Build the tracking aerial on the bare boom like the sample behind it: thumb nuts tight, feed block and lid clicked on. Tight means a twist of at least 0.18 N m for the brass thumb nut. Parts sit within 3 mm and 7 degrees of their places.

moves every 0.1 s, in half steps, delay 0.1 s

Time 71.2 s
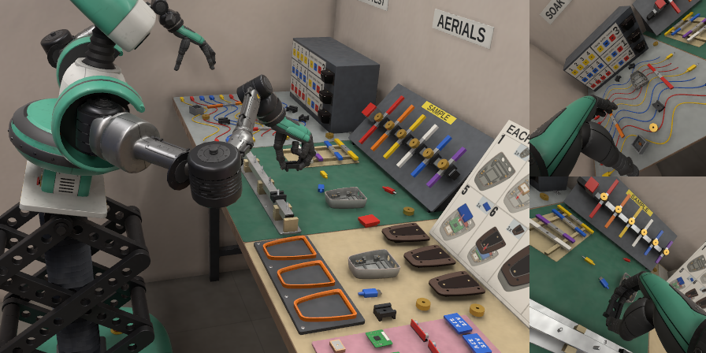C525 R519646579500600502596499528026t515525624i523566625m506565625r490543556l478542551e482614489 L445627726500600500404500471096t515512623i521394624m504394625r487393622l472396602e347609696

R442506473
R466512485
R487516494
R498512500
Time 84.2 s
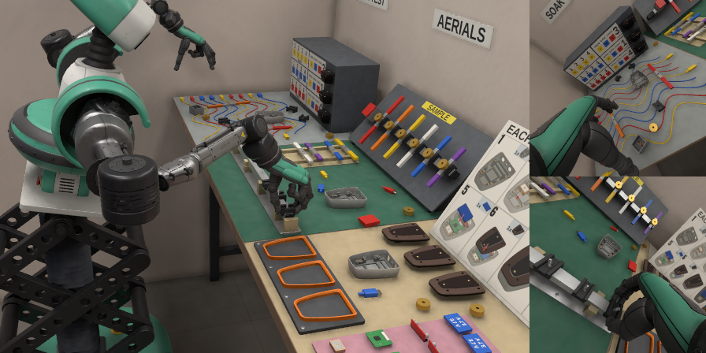C525 R519656542500600499595500531026t516524624i523566625m506565626r490543556l478542551e450609462 L445627726500600500404500471096t515512623i523394624m506394625r490460571l479462569e347609696

Lr500500498l501500498
Rt501515496i500493498m500492497 L509500493t500495501i501509501m500506500r500500498l500499497
R500498500t500500501i500499500m500499500 L525502484t500489501i501514501m500511500
Rt500499500i500501500m500501500 L547512473500498500500t500489501i500514500m500512500
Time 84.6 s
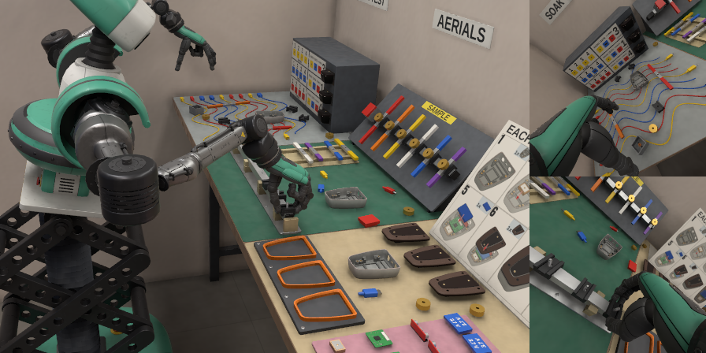C525 R519656542500600499595500531027t516523624i523566625m506565626r490543556l478542551e450609462 L446627725500600500404500471095t515509624i524401625m506397625r490460566l479461561e347609696

R500498500t500499500i499502500m500502500 L565524462500496500500t500487500i500511500m500512500
Rt500499499i500502500m500502500 L574538455500494500500t500488500i500505500m500512500
Rt500498500i500503500m500502500 L572552455500492500500t500489500i500506500m500510500
R500488500t500493500i500508500m500510500r500498503l500499503 L563568459500492500500t500494500m500505500
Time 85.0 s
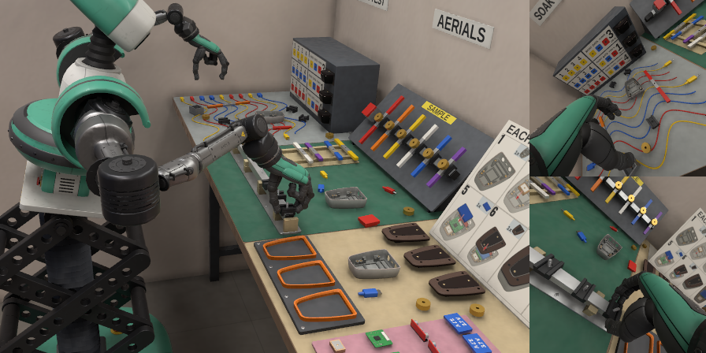C525 R519656542500600499595500531032t516521624i523568625m506567626r490543556l478542551e450609462 L460633717500600500405500468064t515493624i524413625m506413625r490460566l478461560e354608701

R500470500t500493500i500510500m500512499r500497504 L552580468500494498500t500496500
R499448494i501508500r500498507l501498506 L536582477500494498500t501484499i499508500m500507499r500499498l501500498
R499428484l500499503 L520576487t500497500i500502500m500502500r500499500l501500500
R500420464r500500504l500500503 L507560493t500503500i500499500r500500501
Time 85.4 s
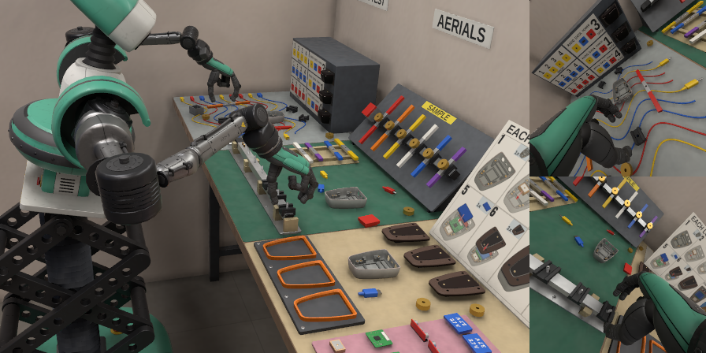C525 R519648542500600499595500531049t515514624i523578625m506579625r490540562l478540556e449609462 L470650710500600500407500463046t516482624i523421625m506420625r490460565l479461559e362607704

R499426439r500500502l500500502e456478483 L500542498502498500500t499508500m501497500
R498438419r500500502e438480480 L498524500
R498452407e430480483 L500510500500500500500m500499500
R497464402502500500500r500500501l501500501e427484487 L500500500
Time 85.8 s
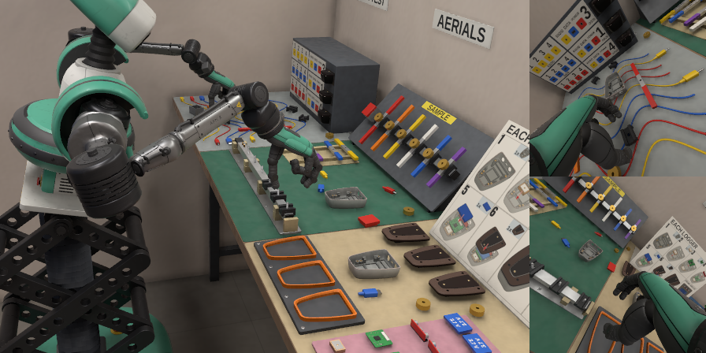C525 R519633528501600499595500531051t516514624i524579625m506580625r490540565l478540558e441604460 L470658710500600500407500462055t515488624i523418625m507418625r490460566l479461560e363607704

R497472400
R498478398l500499501
R498484396l500499501
R499488403
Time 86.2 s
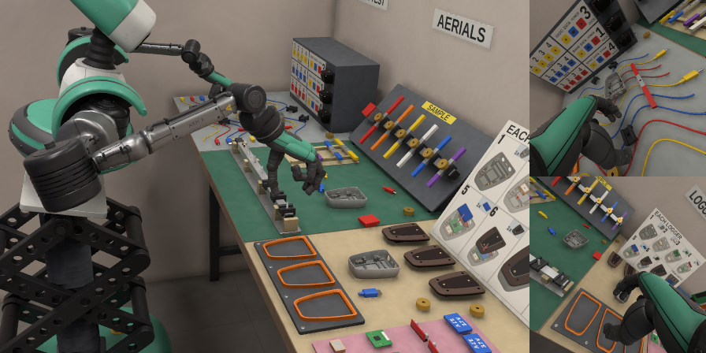C525 R518628506501600500595499531051t516514624i524579625m506580625r490540566l479539559e426601457 L470658710500600500407500463055t515488624i523418625m506417625r490460566l479461560e362607704

R499492413500500500500
R499494429
R498498447500500500500
R499500467
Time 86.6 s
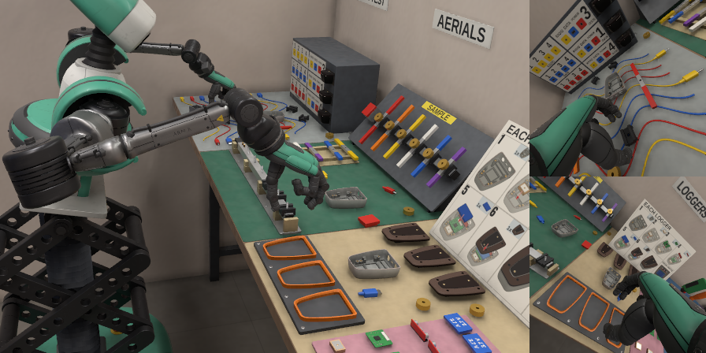C525 R518626489501600500595499531051t516514624i524579625m506580625r490540566l479539560e417600457 L470658710500600500407500463055t515488624i523418625m506417625r490460566l479461560e362607704

hold
hold
hold
R500500500
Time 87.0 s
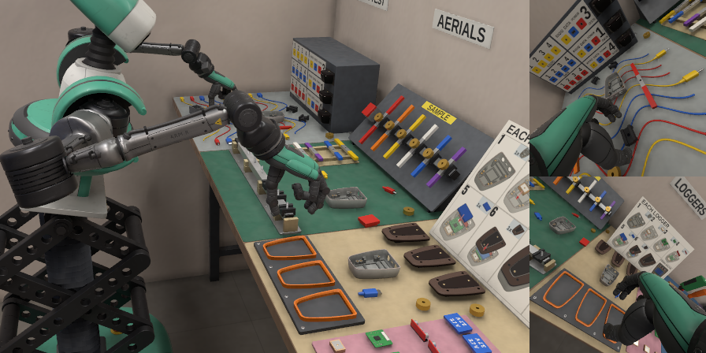C525 R518626486501600500595499531051t516514624i524579625m506580625r490540566l479539560e416600457 L470658710500600500407500462055t515488624i523418625m506417625r490460566l479461560e362607704

Lt500497500i500503500m500503500
L500504500t500494500i500505500m500505500
L500508502i500505500m500505500
L502512502t500499500i500501500m500501500
L502512500t501490499i500505500m500505499r500500499l500500499
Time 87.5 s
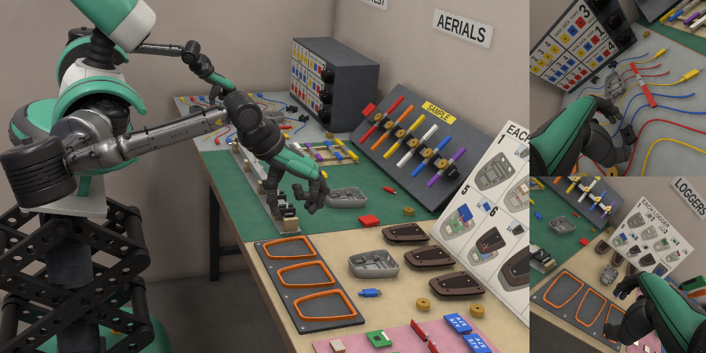C525 R518627486501600500595499531051t516514624i524579625m506580625r490540566l479539560e416600457 L470659710500600500407500462046t515483624i523423625m506422625r490460566l479461560e363607704

L500512500t500499500i500502500m500502500r500499500l500500499
L500510500t500491499i500505499m500505499r500500499
L500510500500498498500t499504501i500499500m500499501r500500501l500500501
L500512500l500500501
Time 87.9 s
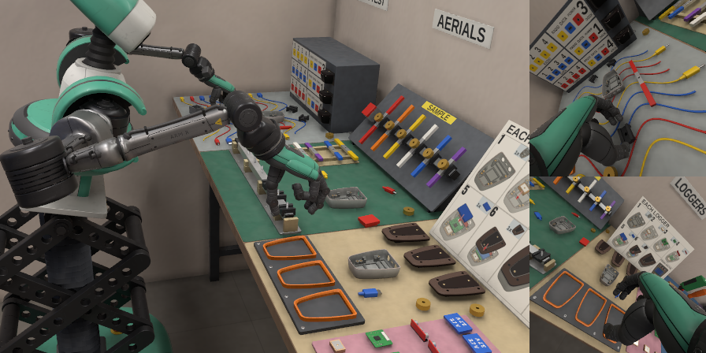C525 R518627486501600500595499531051t516514624i524579625m506580625r490540566l479539560e416600457 L471661710500600500407500462036t515477624i523427625m506426625r490460565l479461559e363608704

L500512500500500500500
L500510500
L500510500
L500510500
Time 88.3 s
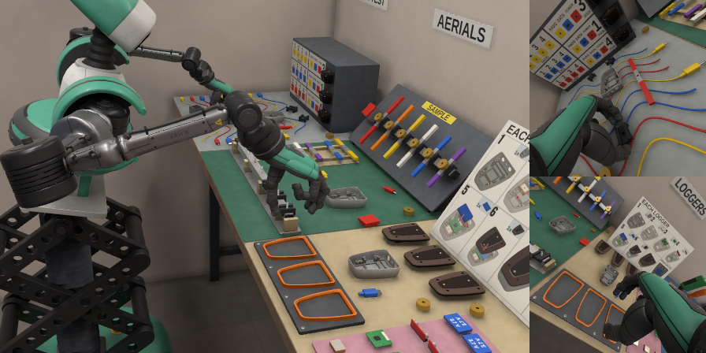C525 R518627486501600500595499531051t516514624i524579625m506580625r490540566l479539560e416600457 L471664710500600500408500462043t514482625i523424625m506424626r490460566l479461560e363608704

L500510500
L500508500
L500508500
L500508500
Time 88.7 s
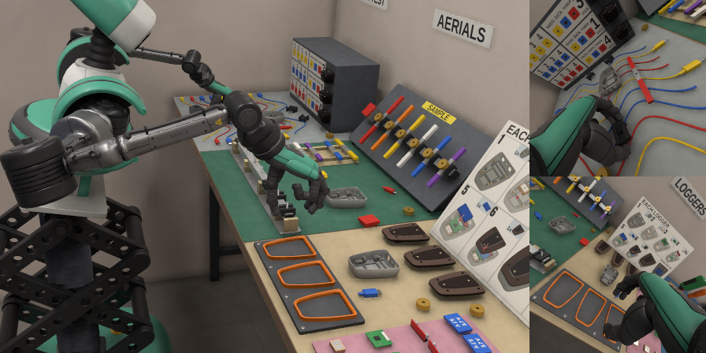C525 R518627486501600500595499531051t516514624i524579625m506580625r490540566l479539560e416600457 L471666710500600500408500462043t514482625i523424625m506424626r490460566l479461560e363608705

L500500500
hold
L500500500t501500499
hold
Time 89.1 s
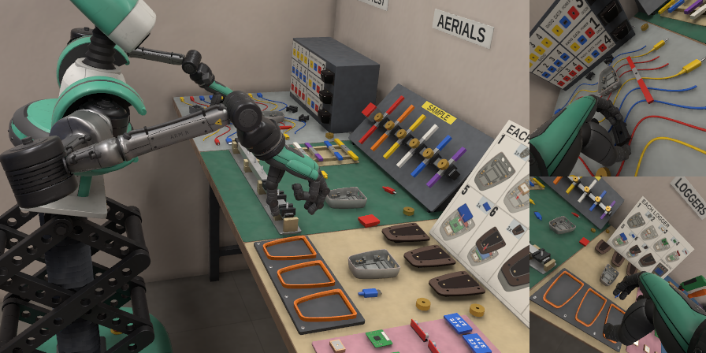C525 R518627486501600500595499531051t516514624i524579625m506580625r490540566l479539560e416600457 L471666710500600500408500462043t515483625i523424625m506424626r490460566l479461560e363608705

hold
Lm501500499
Lt500499500i500501500m500502499
L498498500t500496501i500505500m500505500
L498496500
L500496500t500496500i500505500m500504500
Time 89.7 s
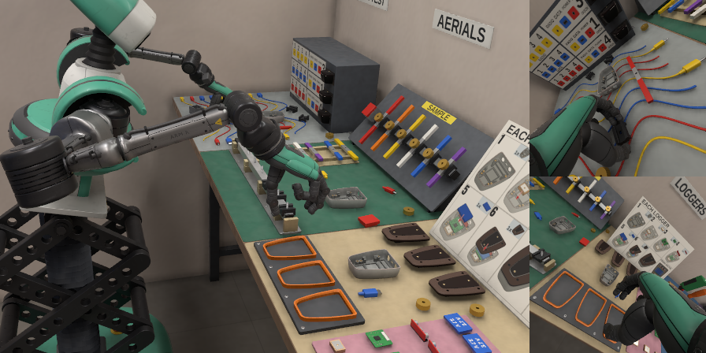C525 R518627486501600500595499531051t516514624i524579625m506580625r490540566l479539560e416600457 L471666710500600500408500462038t515480624i523427625m506427625r490460566l479461560e363608705

Lt500495500i500505500m500505500
Lt500495500i500505500m500505500
Li500505500m500505500
Lt500497499i500501499m500501499
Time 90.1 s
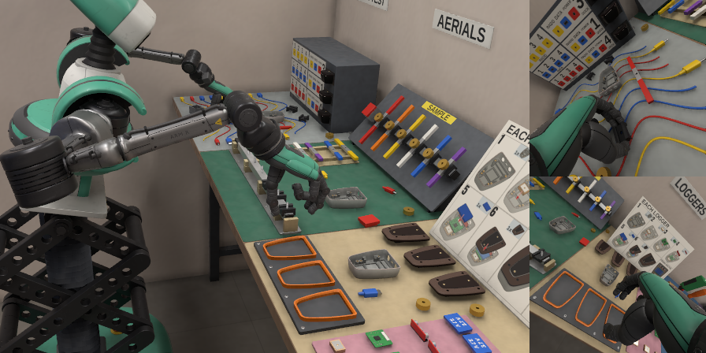C525 R518627486501600500595499531051t516514624i524579625m506580625r490540566l479539560e416600457 L471666710500600500408500462029t515477625i524432626m506432626r490460566l479461560e363608705

Lt501485496i499506498m500505497r500500498l500500498
Lt502475492i499510497m500510496r500500497l501500497
Lt502472490i498513496m499513495r500500497
L500498500t502473491i498514496r500500497l501499497
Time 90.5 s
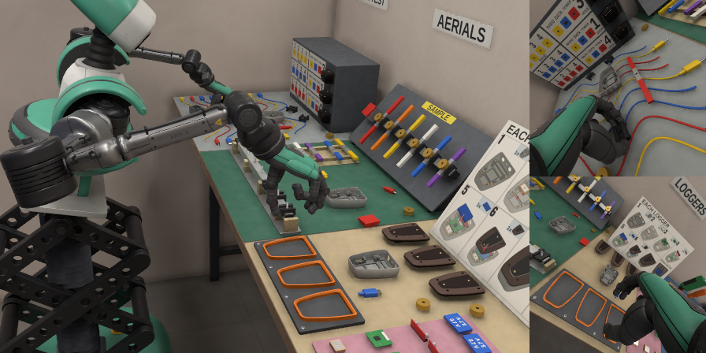C525 R518627486501600500595499531051t516514624i524579625m506580625r490540566l479539560e416600457 L471666710500600500408500462026t515474624i524433625m507432625r490460564l479461558e363608705

L500484500i498515496m499514495r500500497
L500466498r500500497l500500498
L505454479r500500497l500500498
L511450455
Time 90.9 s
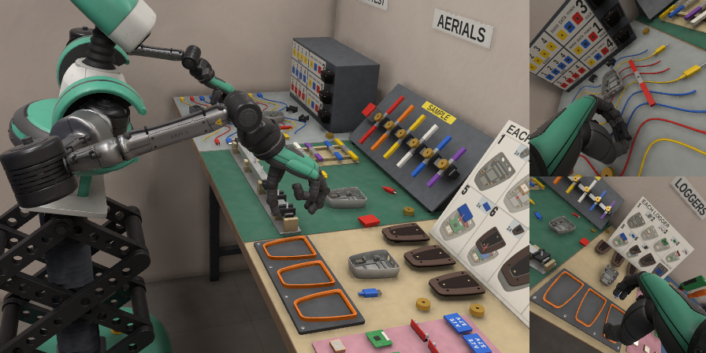C525 R518627486501600500595499531051t516514624i524579625m506580625r490540566l479539560e416600457 L471661710500600500408500462026t515474624i523433625m506433625r490460561l479460555e363607704

L519452430500502500500r500499497l500499498
L524462413500504500500
L527472403
L528478401500504500500r499499498l500499498
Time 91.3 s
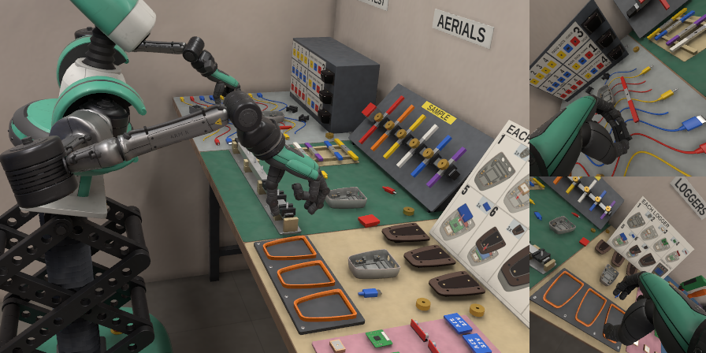C525 R518627486501600500595499531051t516514624i524579625m506580625r490540566l479539560e416600457 L475652694500600500407500463026t515474624i523433625m506433625r490459558l479459553e368608706

L528482401
L526484399498504502500
L526486399498504502500r500498499
L528488399e593502502
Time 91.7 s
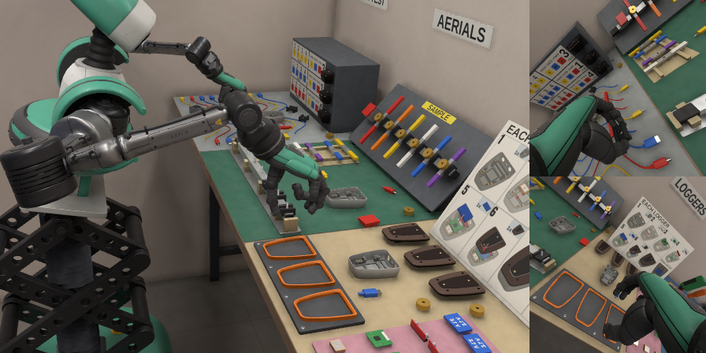C525 R518627486501600500595499531051t516514624i524579625m506580625r490540566l479539560e416600457 L480649673500600499406500466026t515474624i523433625m506433625r490458556l478458551e382610709

L528490399500504500500e600498493
L526492397e603502488
L526496397498504500500e605504478
L528496399498504500500e607500466
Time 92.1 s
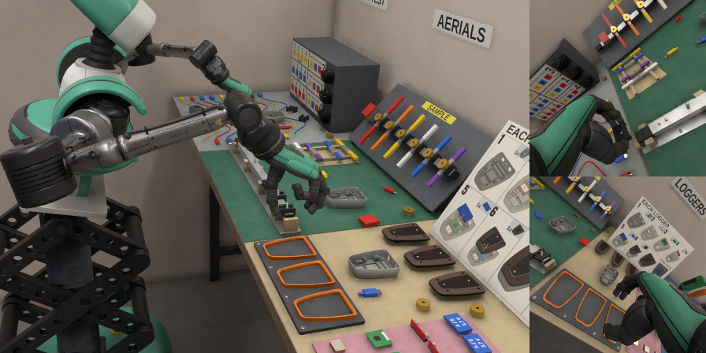C525 R518627486501600500595499531051t516514624i524579625m506580625r490540566l479539560e416600457 L486647651500600499405500468026t515474624i523433625m506433625r490457556l478458551e403610708

L527496403500504500500e602498459
L523500406500504500500e594498454
L519502418
L516504436
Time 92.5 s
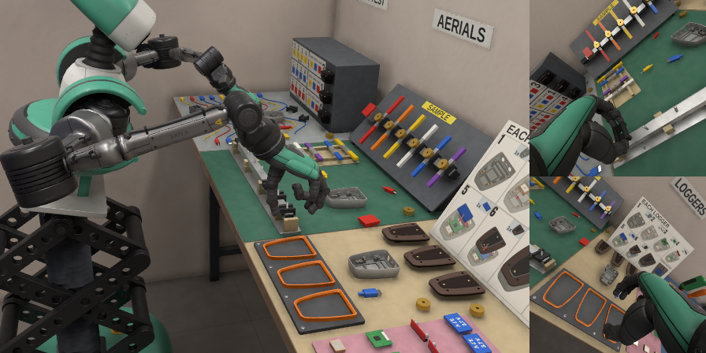C525 R518627486501600500595499531051t516514624i524579625m506580625r490540566l479539560e416600457 L491647630500600499404499471026t515474624i523433625m506433625r490457556l478458551e425610700

L512510461
L504516484
L498512498
hold
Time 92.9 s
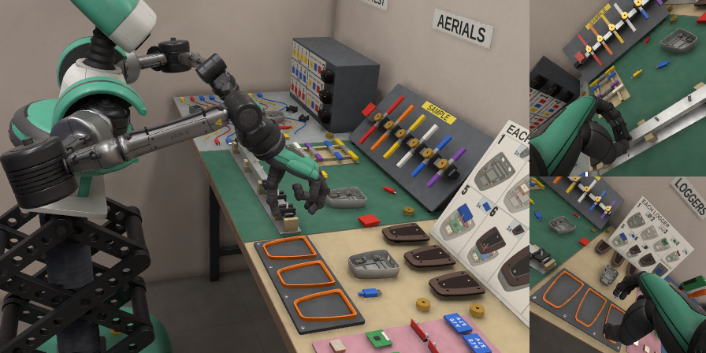C525 R518627486501600500595499531051t516514624i524579625m506580625r490540566l479539560e416600457 L494649623500600499404499471026t515474624i523433625m506433625r490457556l478458551e434611694

hold
L500500500
hold
L500504500
L498508500498502500500
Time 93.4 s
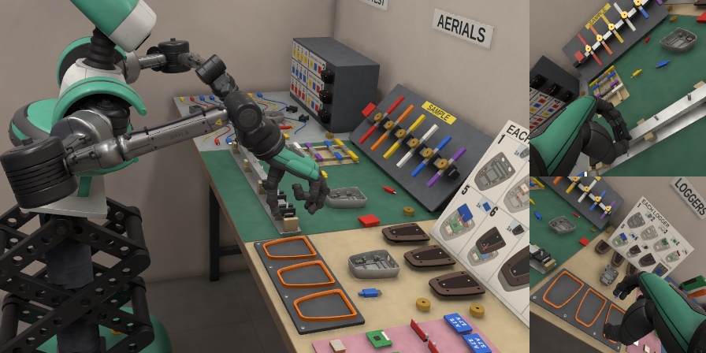C525 R518627486501600500595499531051t516514624i524579625m506580625r490540566l479539560e416600457 L493649623500600499404499471026t515474624i523433625m506433625r490457556l478458551e434611694

L498510500
L498508500
L500506500
L500506500
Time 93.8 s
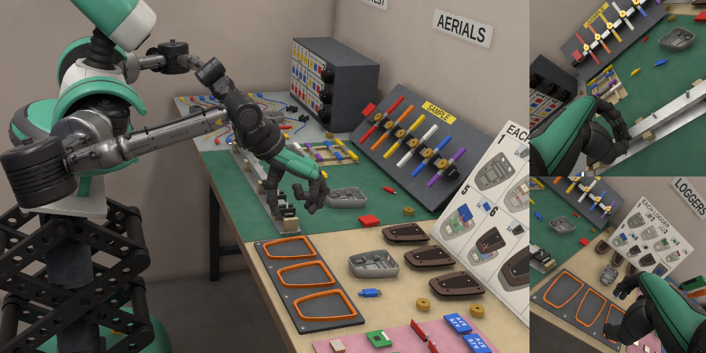C525 R518627486501600500595499531051t516514624i524579625m506580625r490540566l479539560e416600457 L493651623500600498404499472026t515474624i523433625m506433625r490457556l478458551e433613694

L500506500
L500508500
L500510500
L500510500
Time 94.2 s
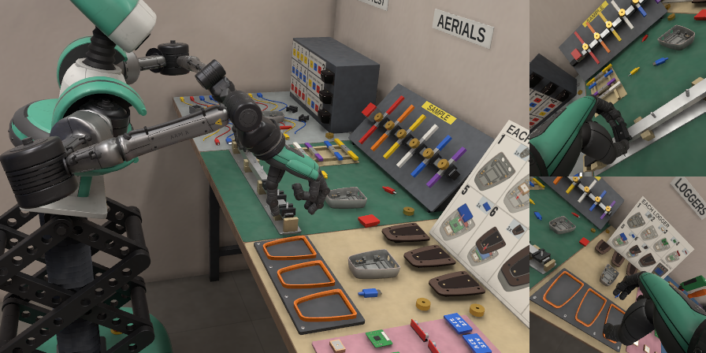C525 R518627486501600500595499531051t516514624i524579625m506580625r490540566l479539560e416600457 L493653623500600498404499471026t515474624i523433625m506433625r490457556l478458551e433613694

L500510500
L500510500
L500510500
L500510500
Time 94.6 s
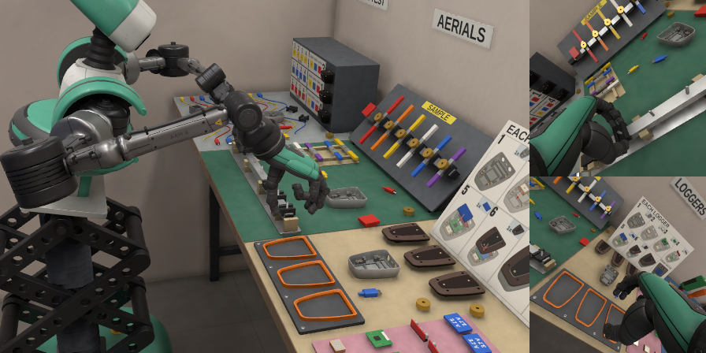C525 R518627486501600500595499531051t516514624i524579625m506580625r490540566l479539560e416600457 L493655623500600498404499471026t515474624i523433625m506433625r490457556l478458551e433614694

L500508500
L500506502
hold
L498502500m500512496
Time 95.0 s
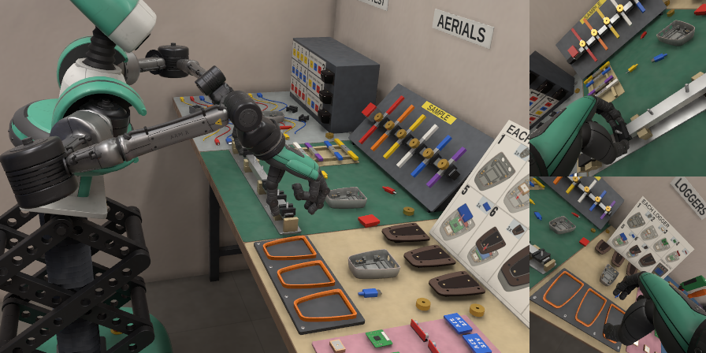C525 R518627486501600500595499531051t516514624i524579625m506580625r490540566l479539560e416600457 L493657623500600498404499471026t515474624i523433625m506433625r490457556l478458551e432615695

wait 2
L500500500t502475492i499513496m499511496
L500498500t501489497i499506498m500505498
Lt500501500i499500500m501500500
L500498500t500501500i500499500m500499500
Lt500501500i500498500m500498500
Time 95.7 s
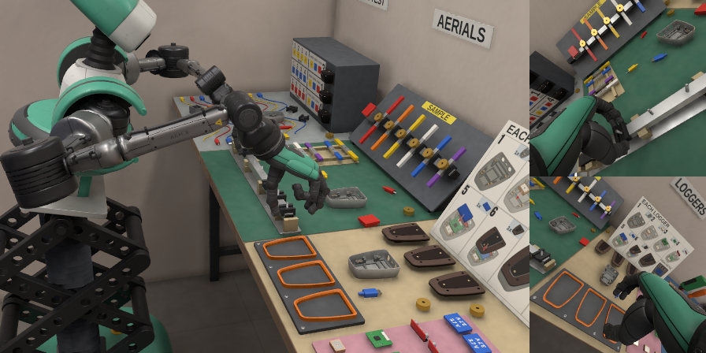C525 R518627486501600500595499531051t516514624i524579625m506580625r490540566l479539560e416600457 L493657623500600498404499471029t515477624i523432625m507432625r490457556l478458551e432615694

L500496500t500501500i500498500m499498500
L500480500i500498500m500498500
L499462504t500501500m500499500e498478502
L505458521r500501502l500501501
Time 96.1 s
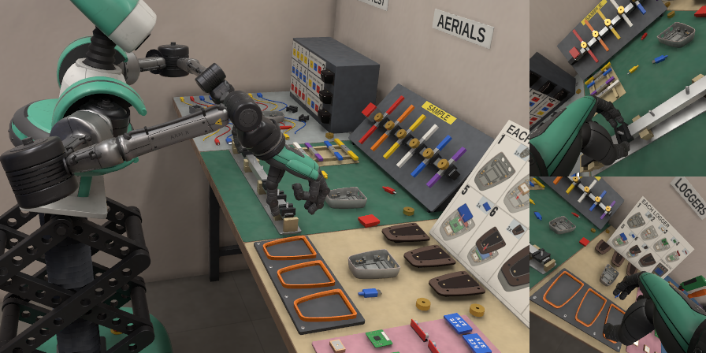C525 R518627486501600500595499531051t516514624i524579625m506580625r490540566l479539560e416600457 L493654623500600498404499471032t515478624i523430625m506430625r490457556l478458551e433615694

L512466542498498498500r500502506l501502505
L517482572498492500500r500501504l500501504
L524488595496486499500m500499500r500503504l500501503
L526492605496484497500r500502504l501502503
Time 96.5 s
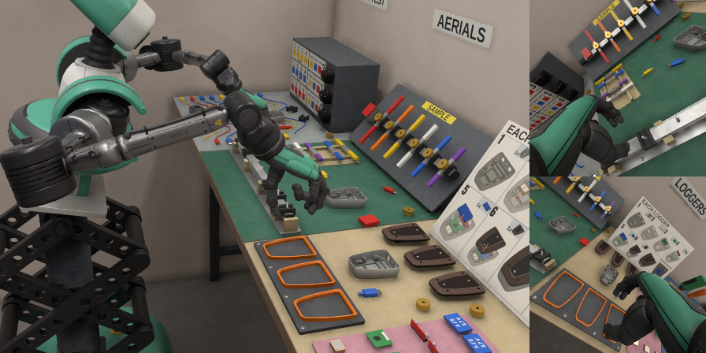C525 R518627486501600500595499531051t516514624i524579625m506580625r490540566l479539560e416600457 L496648634500600497405499468033t515478624i523430625m507430625r490458560l478460555e427611698

L526494607496482497500
L526496607496482497500l501501502e448494524
L526496607494482497500t500499500r500500502l500500501
L526498607496482497500l500499501
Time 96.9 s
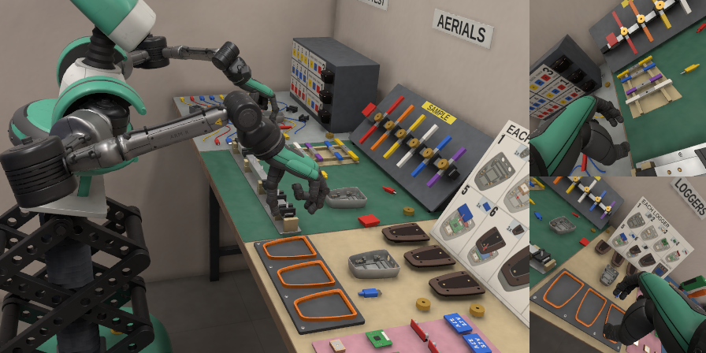C525 R518627486501600500595499531051t516514624i524579625m506580625r490540566l479539560e416600457 L502647657503600493410500456034t515478624i523430625m507429625r490461564l479462558e415611704

L528498606496482497500
L526502605496482497500r500499501l500499501
L526502607497482495500
L526502607497482495500
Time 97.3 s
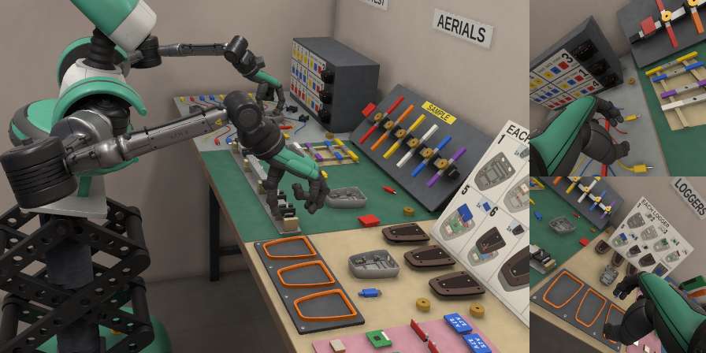C525 R518626486501600500595499531051t516514624i524579625m506580625r490540566l479539560e416600457 L508647680505599491417499445033t515477624i523430625m507429625r490460566l478461559e408612706

L526502605497482495500e494496501
L526502605499482496500e500494500
L526502605499482496500
L526506605497482495500
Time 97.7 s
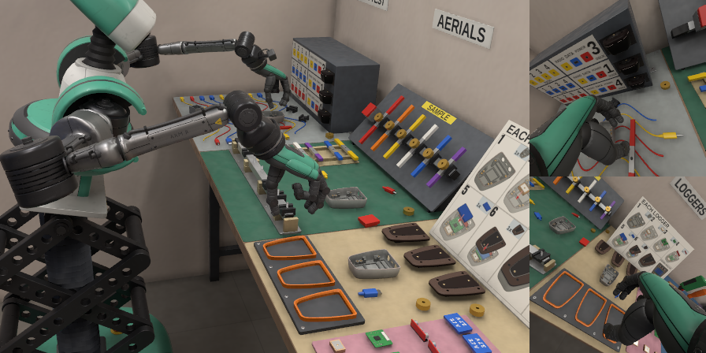C525 R518627486501600500595499531051t516514624i524579625m506580625r490540566l479539560e416600457 L514648703509599489425500434033t515477624i523430625m507429625r490460566l478461559e407611707

L528504606497482495500
L526508605499482496500
L526510603499482496500
L527512601499482494500
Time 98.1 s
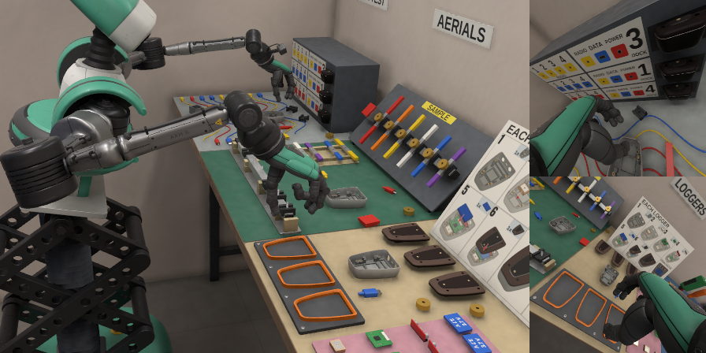C525 R518627486501600500595499531051t516514624i524579625m506580625r490540566l479539560e416600457 L520649725513598488434499425033t515477624i523430625m507429625r490460566l478461559e411613706

L525514597499482494500
L523518585501486496500e550496477
L520520568500492498500
L514520541502496498500
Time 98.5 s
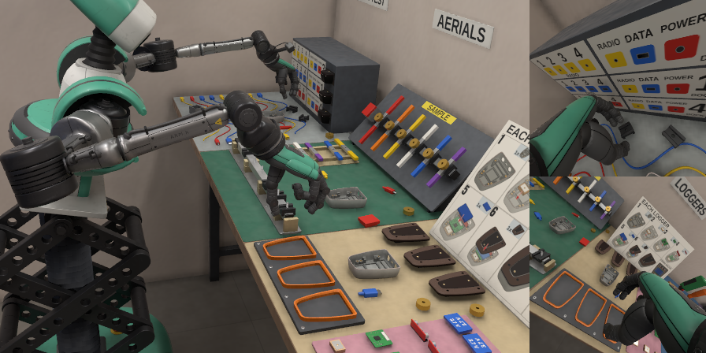C525 R518626486501600500595499531051t516514624i524579625m506580625r490540566l479539560e416600457 L525653745517598488443500418033t515477624i523430625m507429625r490460566l478461559e421613702

L508522515
L504514503
hold
hold
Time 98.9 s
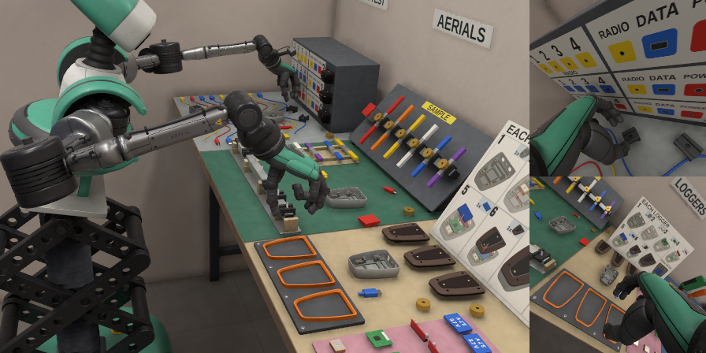C525 R518627486501600500595499531051t516514624i524579625m506580625r490540566l479539560e416600457 L526657749518598488444500417033t515477624i523430625m507429625r490460566l478461559e426614699

hold
hold
L502504498
L504508499
L505518497498502500500
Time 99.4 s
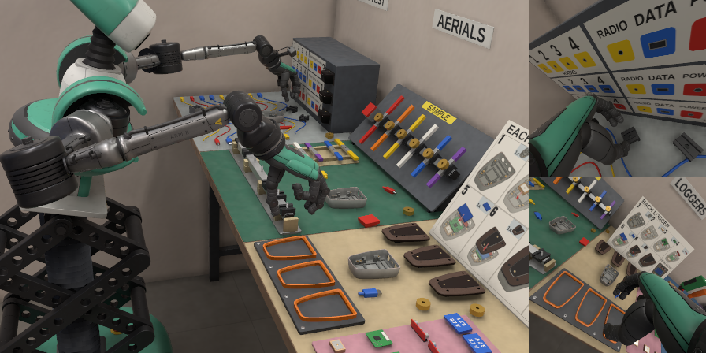C525 R518627486501600500595499531051t516514624i524579625m506580625r490540566l479539560e416600457 L527657749518598489444501417033t515477624i523430625m507429625r490460566l478461559e426614699

L505526497
L505530495500500500500
L505526495
L505518497
